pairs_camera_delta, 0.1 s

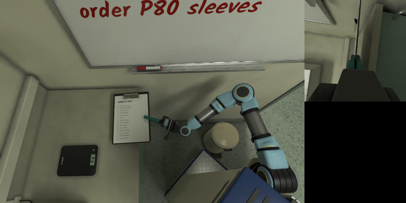R -38 97 1056, -94 -27 18, 7 36 93, 4. Camera 1067, -2 -40 -92

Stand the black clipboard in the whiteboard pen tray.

position x=+17 y=-10 z=-39 rotation rx=+5.3 ry=+2.2 rz=-5.5 grip=-4
